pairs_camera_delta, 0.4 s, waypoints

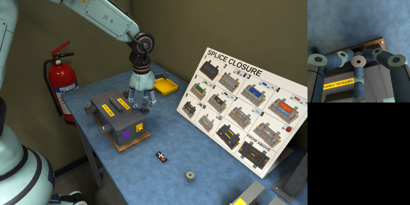R -37 10 772, 2 80 60, -23 59 -77, 19, tips 0 -18 145, 15 8 146, -15 9 146. Base. Camera 581, -2 -80 -60

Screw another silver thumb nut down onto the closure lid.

position x=+0 y=+0 z=+1 rotation rx=+0.4 ry=+32.1 rz=+24.2 grip=-15 thumb thumb_x=+0 thumb_y=+11 thumb_z=-5 index index_x=-17 index_y=-6 index_z=-8 middle middle_x=+15 middle_y=-11 middle_z=-9 | base forward=+0 left=+0 turn_left=+0.0
